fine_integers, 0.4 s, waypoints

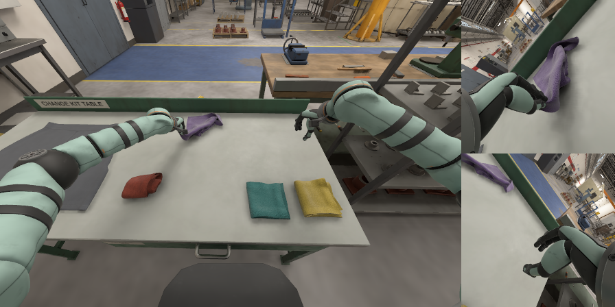R 557 -253 385, 0 0 -100, 98 17 0, 40, tips 13 13 104, 18 65 105, 4 66 105. L 692 227 266, 15 0 -99, -99 4 -15, 0, tips 11 -36 104, 19 -42 106, 4 -35 103. Base. Head 0 42. Camera 142 0 752, 65 0 -76, 0 -100 0
55684,-25302,38544,-20174,-24065,-9,3960,1283,1322,10420,1751,6522,10500,359,6561,10486,69176,22666,26612,-20967,21824,-1649,0,1116,-3552,10369,1926,-4242,10566,383,-3511,10298,0,0,0,12,7313

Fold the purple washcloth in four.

55682,-25293,38536,-19965,-24176,2,3977,1297,1353,10427,1747,6528,10497,356,6534,10485,64176,22660,26612,-20703,21893,-1868,0,1855,-7072,7992,1325,-1402,8747,512,-2688,9704,51,37,1,-16,7314
